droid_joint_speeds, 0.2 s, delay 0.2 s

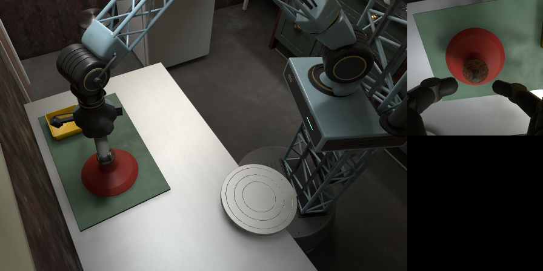R joints 13 47 43 86 144 -60 -63, 793 177 149, 2 0 -100, 20 -98 0, 52, tips 0 -38 161, 30 120 161, 0 37 163, -30 123 159. Torso joints 526. Camera 649 718 892, -15 -59 -79, -99 14 8

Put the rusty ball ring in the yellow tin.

[-0.02, 0.09, -0.04, 0.02, -0.07, 0.09, 0.04, 0.66, 0.000, 0.000, 0.000, 0.000, 0.000, 0.000, 0.000, 0.000, 0.000, 0.000, 0.000, 0.000, 0.000]
